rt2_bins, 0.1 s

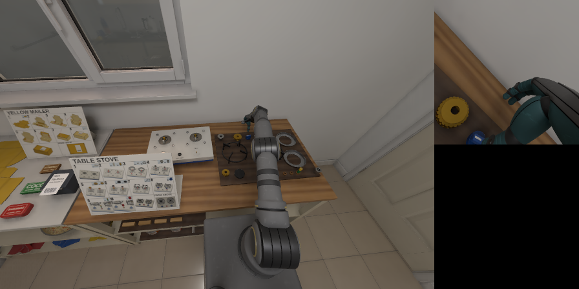R 714 -115 117, 2 0 -100, 100 0 2, 65, tips 13 1 104, 20 78 106, 6 78 106. Base. Head -6 49. Camera 18 150 754, 66 -7 -75, -10 -100 0

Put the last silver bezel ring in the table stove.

0 128 128 128 128 128 128 49 128 128 128 128 128 128 128 128 128 128 108 128 128 128
